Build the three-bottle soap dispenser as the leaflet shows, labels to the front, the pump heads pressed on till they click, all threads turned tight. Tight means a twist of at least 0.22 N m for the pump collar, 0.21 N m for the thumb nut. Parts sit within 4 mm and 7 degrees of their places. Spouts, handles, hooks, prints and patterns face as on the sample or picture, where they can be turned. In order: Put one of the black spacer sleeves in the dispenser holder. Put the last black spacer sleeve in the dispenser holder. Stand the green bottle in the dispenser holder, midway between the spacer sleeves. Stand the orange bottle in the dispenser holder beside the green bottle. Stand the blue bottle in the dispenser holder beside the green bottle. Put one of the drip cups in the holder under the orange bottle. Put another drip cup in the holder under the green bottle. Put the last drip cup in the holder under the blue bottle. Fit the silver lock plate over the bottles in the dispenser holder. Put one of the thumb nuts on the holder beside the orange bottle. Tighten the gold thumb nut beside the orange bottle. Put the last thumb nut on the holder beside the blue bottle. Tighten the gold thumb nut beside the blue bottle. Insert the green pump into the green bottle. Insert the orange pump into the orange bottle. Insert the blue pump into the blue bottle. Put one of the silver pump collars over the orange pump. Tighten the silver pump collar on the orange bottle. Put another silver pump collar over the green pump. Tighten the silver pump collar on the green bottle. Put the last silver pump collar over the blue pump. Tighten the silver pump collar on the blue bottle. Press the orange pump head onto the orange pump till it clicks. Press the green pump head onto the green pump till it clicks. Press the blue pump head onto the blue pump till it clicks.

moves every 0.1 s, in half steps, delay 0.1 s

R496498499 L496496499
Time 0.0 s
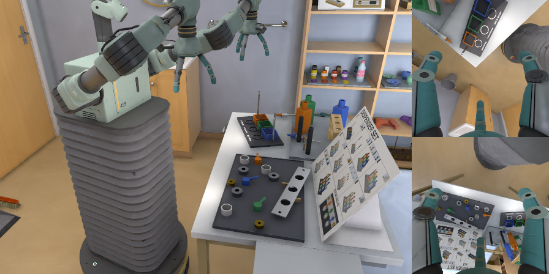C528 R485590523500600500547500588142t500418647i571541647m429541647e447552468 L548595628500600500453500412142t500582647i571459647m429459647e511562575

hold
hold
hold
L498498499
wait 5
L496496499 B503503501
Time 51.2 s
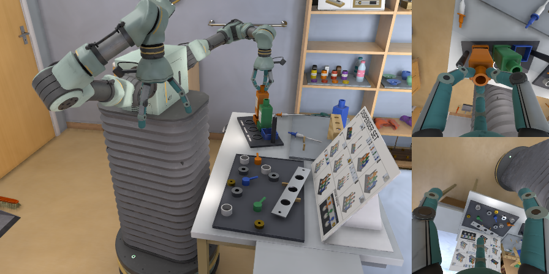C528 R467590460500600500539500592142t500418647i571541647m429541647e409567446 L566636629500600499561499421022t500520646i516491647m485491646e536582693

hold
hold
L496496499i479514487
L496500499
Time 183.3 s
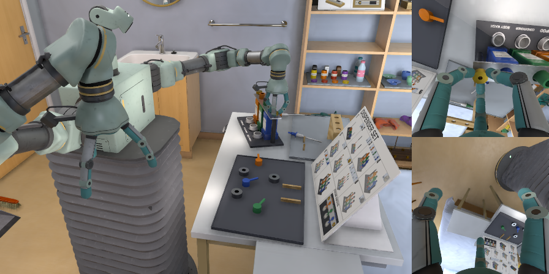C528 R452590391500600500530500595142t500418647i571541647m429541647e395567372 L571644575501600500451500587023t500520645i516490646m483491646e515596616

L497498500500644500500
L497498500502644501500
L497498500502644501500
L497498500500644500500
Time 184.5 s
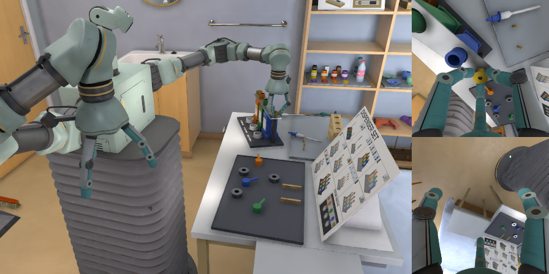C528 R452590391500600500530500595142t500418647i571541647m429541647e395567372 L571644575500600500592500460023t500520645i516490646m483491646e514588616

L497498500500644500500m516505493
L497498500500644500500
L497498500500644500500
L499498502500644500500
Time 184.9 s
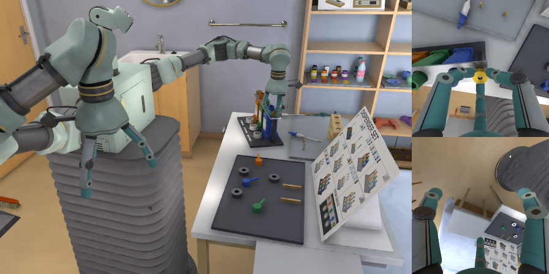C528 R452590391500600500530500595142t500418647i571541647m429541647e395567372 L571644575500600500532500405023t500520645i517490646m483490646e514585616

L499498502500644500500
L499498502500644500500
L499498502500644500500
L497498500500644500500
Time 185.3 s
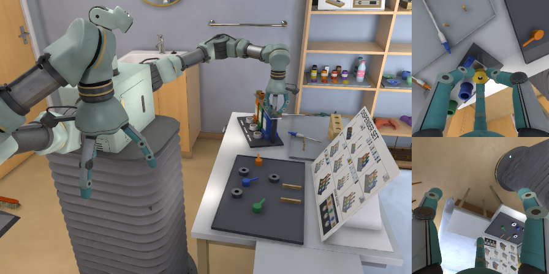C528 R452590391500600500530500595142t500418647i571541647m429541647e395567372 L571644575500600500451500413023t500520645i517490646m483490646e514583616

L498498499500644500500
L498498499500636500500t500492497i488507494m512504495
L498498499500604500500t500497499i496503498m504501498
L500498500500566500500t500501500i501500500m499500500
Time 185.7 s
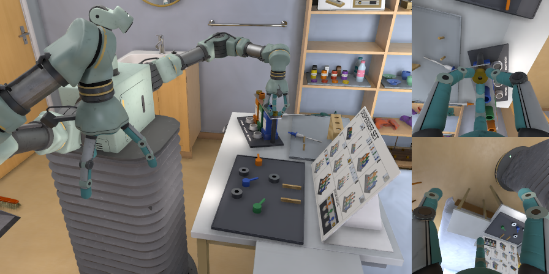C528 R452590391500600500530500595142t500418647i571541647m429541647e395567372 L571644575500600500404500472024t500520646i517490646m482490646e513581615

L497498500500532500500t500502500i502499500m499499500
Lt500502500i502499500m499499500
hold
hold
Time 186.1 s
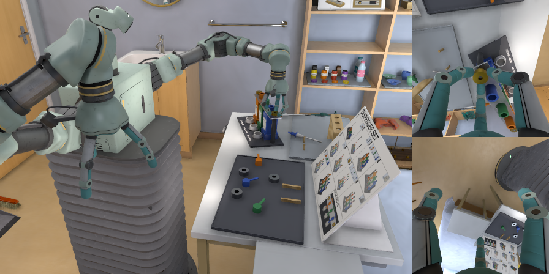C528 R452590391500600500530500595142t500418647i571541647m429541647e395567372 L571644575500600500401500485029t500522646i519488646m480489646e513581615

L499498502m501499500
Lt500499500
hold
L497494500500492500500
L497488500499478502500
L499484502499446502500
L499488502498408499500
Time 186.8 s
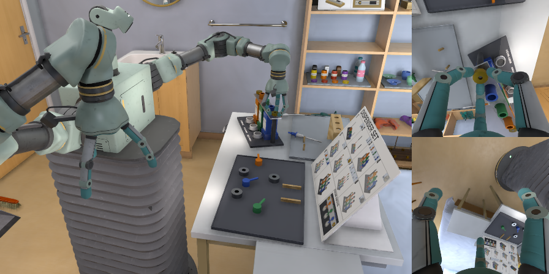C528 R452590391500600500530500595142t500418647i571541647m429541647e395567372 L571643575500600500402500478028t500522646i519488646m480488646e513581615

L499492502500378500500
L497496500500362500500
L499498502500358500500t500501500i502500500m499500500
L497498500500356500500t500502500
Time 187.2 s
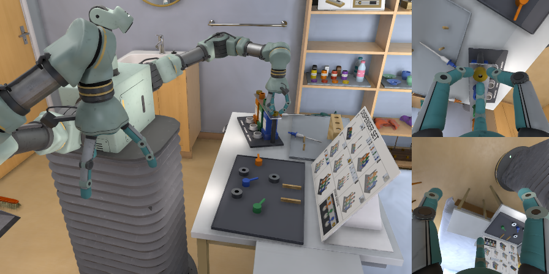C528 R452590391500600500530500595142t500418647i571541647m429541647e395567372 L571642575500600500438500422028t500522646i519488646m480488646e514583616

L497498500500356500500i502499500m498499500
L497496500500354500500t500502500
L499498502500354500500
L499498502500356500500
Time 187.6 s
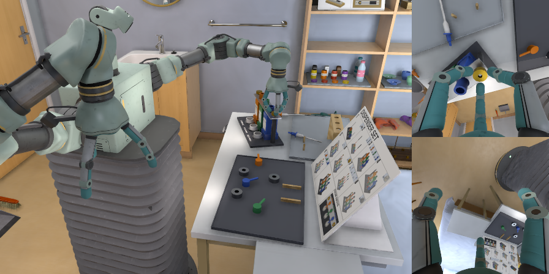C528 R452590391500600500530500595142t500418647i571541647m429541647e395567372 L571642575500600500517500401032t500524646i521488646m479488646e514585616

L499498502500356500500
L497498500500356500500
L497498500500356500500
L497498500500356500500
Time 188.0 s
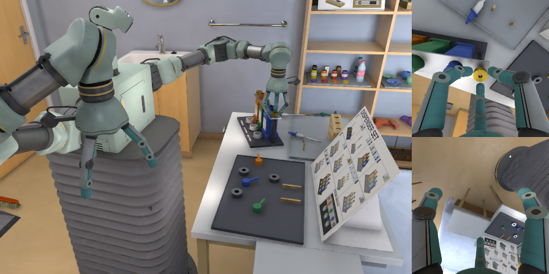C528 R452590391500600500530500595142t500418647i571541647m429541647e395567372 L571642575500600500584500446033t500524646i521487646m479488646e514588616

L497498500500356500500e506508495
L497498500500354500500
L497496500500354500500
L497496500500354500500
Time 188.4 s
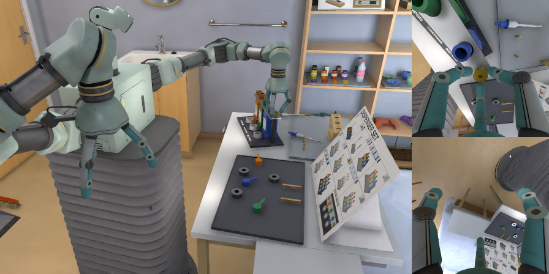C528 R452590391500600500530500595142t500418647i571541647m429541647e395567372 L571642575500600500596500527033t500524646i521487646m479488646e514589616

L497498500499356502500
L499498502499356502500
L499498502499356502500
L499498502502356501500
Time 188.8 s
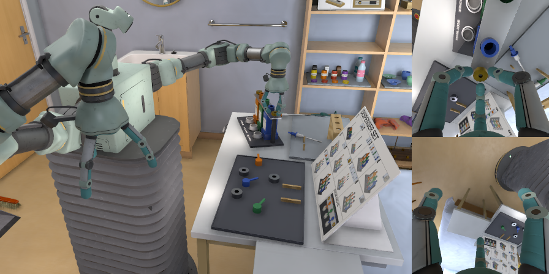C528 R452590391500600500530500595142t500418647i571541647m429541647e395567372 L571642575500600499545501590033t500524646i521487646m479488646e514592616

L498498499502356501500
L498498499500356500500
L498496499500356500500t500500501
L497498500500356500500
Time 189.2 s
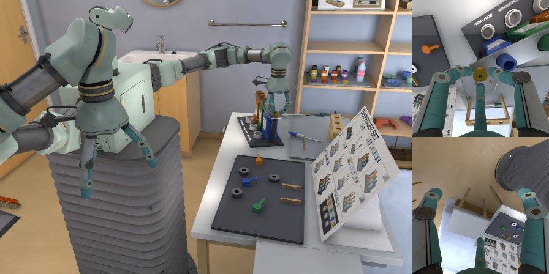C528 R452590391500600500530500595142t500418647i571541647m429541647e395567372 L571642575500600500463500593033t500524646i521487646m479488646e515595616

L497502500500372500500t500496500i497502500m504502500
L497508500500402500500t500495500
L497510500t500495500i497502500m504502500
L499506502500492500500t500501500i497502500m504503500
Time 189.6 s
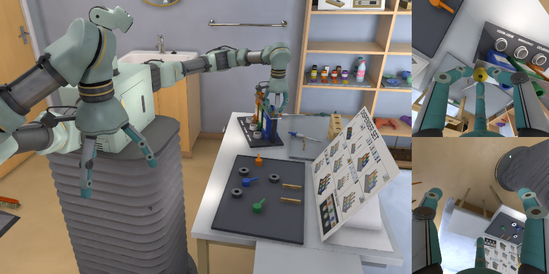C528 R452590391500600500530500595142t500418647i571541647m429541647e395567372 L571643575500600500412500548027t500521647i519489646m481489647e515599616

L498502499500542500500t500501500i497502500m500501500
L498500499500588500500t500495498i497502498m504502498
L497500500500622500500t500489496i491505495m510505495
L497498500498638499500t500487495i487508493m516507492
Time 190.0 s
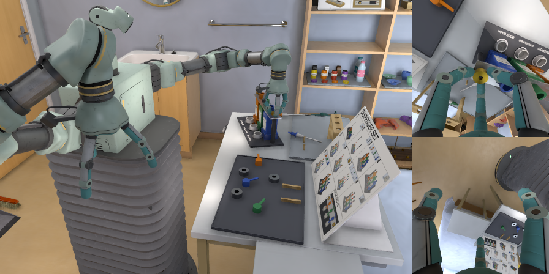C528 R452590391500600500530500595142t500418647i571541647m429541647e395567372 L571644575500600500427500569025t500521647i517490646m481491647e515597616

L497496500498644499500t500490496i490507495m513505494
L497496500498644499500
L497496500500644500500i489508495m513506494
L497496500500644500500t500490496i488508494m514506494
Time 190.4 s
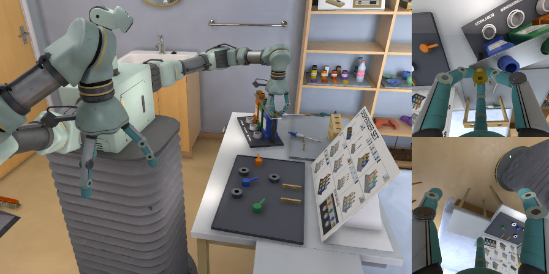C528 R452590391500600500530500595142t500418647i571541647m429541647e395567372 L571644575500600499501501600023t500519646i517489646m482491646e515594616

L497498500501644498500t500489495i487509493m515507493
L497496500498646499500t500487494i486510492m517507491
L497496500498646499500
L497498500500644500500i486509492
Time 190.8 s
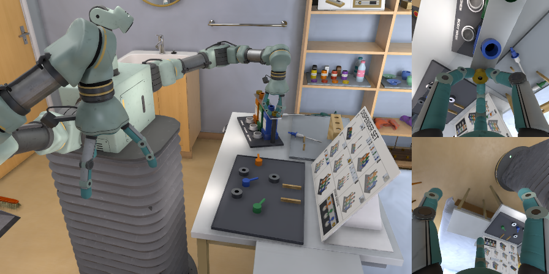C528 R452590391500600500530500595142t500418647i571541647m429541647e395567372 L571644575500600500575500566023t500519646i517490646m482491646e514591616

L497496500501644498500m517507492
L497496500501644498500
L497496500498646499500
L497498500500646500500
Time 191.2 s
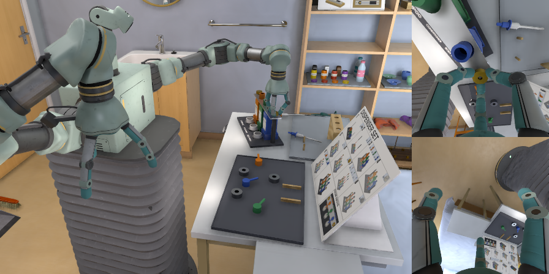C528 R452590391500600500530500595142t500418647i571541647m429541647e395567372 L571644575500600500599500489023t500519646i517489646m482491646e514589616

L499496502500644500500
L499498502500644500500
L499496502498644499500
L499498502498646499500
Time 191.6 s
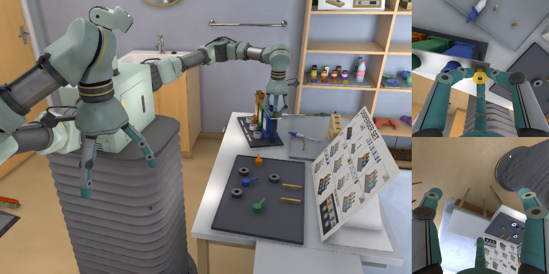C528 R452590391500600500530500595142t500418647i571541647m429541647e395567372 L571644575500600500558500419023t500519646i516489646m482491646e514586616

L499498502498646499500
L499498502500644500500
L499496502500644500500m517506491
L499496502500644500500
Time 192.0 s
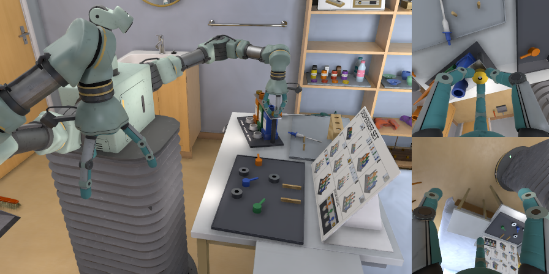C528 R452590391500600500530500595142t500418647i571541647m429541647e395567372 L571644575500600500478500402023t500519646i516489646m482491646e514584616

L499498502498646499500
L499498502498646499500
L499496502498628499500t500494498i493505497m509503497
L499498502500598500500t500501500i500501500m500499500
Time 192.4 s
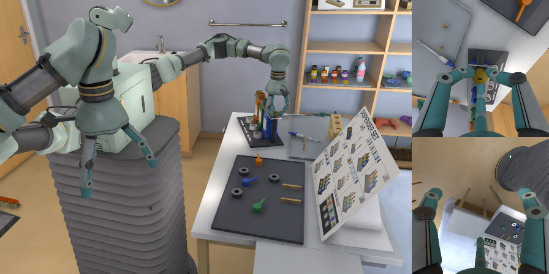C528 R452590391500600500530500595142t500418647i571541647m429541647e395567372 L571644575500600500413500451022t500519646i516489646m482493646e513582616

L499498502500562500500t500502500i502500500m499499500
L497498500500532500500t500502500i502499500m498498500
L497498500t500502500i502499500
hold
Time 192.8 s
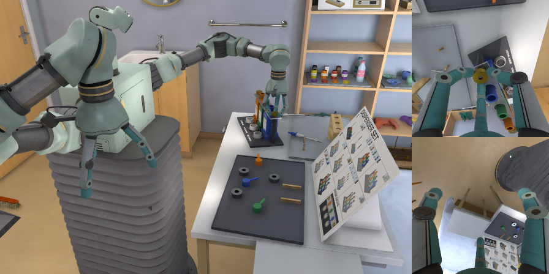C528 R452590391500600500530500595142t500418647i571541647m429541647e395567372 L571644575500600500401500485028t500522647i518488646m480490646e513582615

hold
Lt500501500m499499500
L497496500500498500500t500501500i501500500
L497490500500484500500t500501500i502500500m499499500
L497484500500464500500t500501500m500499500
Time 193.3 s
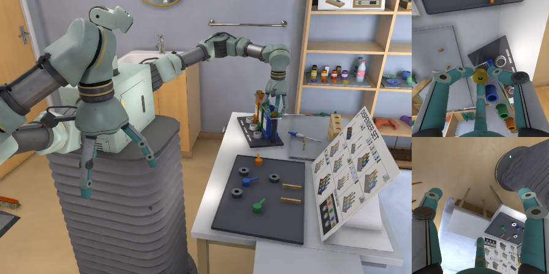C528 R452590391500600500530500595142t500418647i571541647m429541647e395567372 L571644575500600500401500483031t500524647i520488646m479489647e513582615

L499484502500426500500m500499500
L499490502500392500500
L499496502500368500500
L497498500500360500500
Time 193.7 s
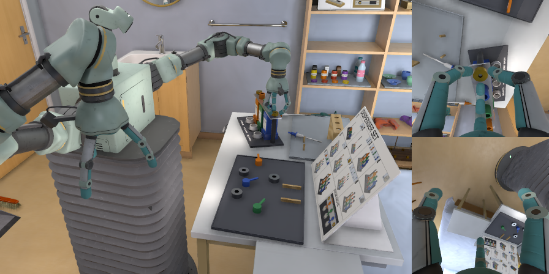C528 R452590391500600500530500595142t500418647i571541647m429541647e395567372 L571642575499600500423499436033t500524647i521488646m479488647e513582615

L497498500500356500500
L497498500500356500500
L497498500500356500500
L497498500500356500500
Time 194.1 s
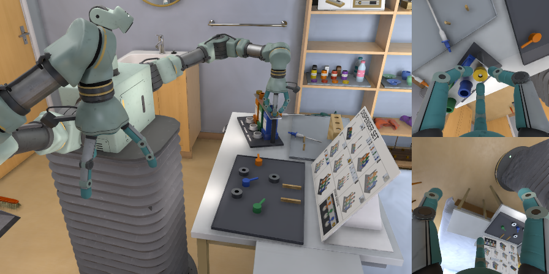C528 R452590391500600500530500595142t500418647i571541647m429541647e395567372 L571642575500600499495499400033t500524647i521488646m479488647e514584616

L497498500500354500500
L499496502500354500500
L499496502500356500500e506506495
L497498500500356500500
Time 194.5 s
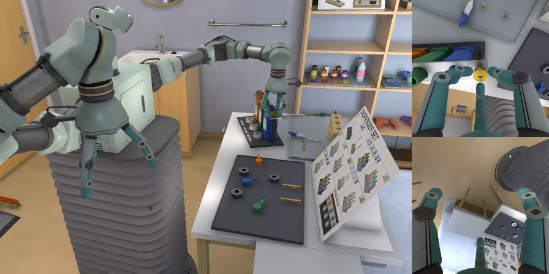C528 R452590391500600500530500595142t500418647i571541647m429541647e395567372 L571642575500600499571500430033t500524647i521488646m479488647e514587616

L497498500500356500500
L497498500500356500500
L497496500500356500500
L497498500500356500500
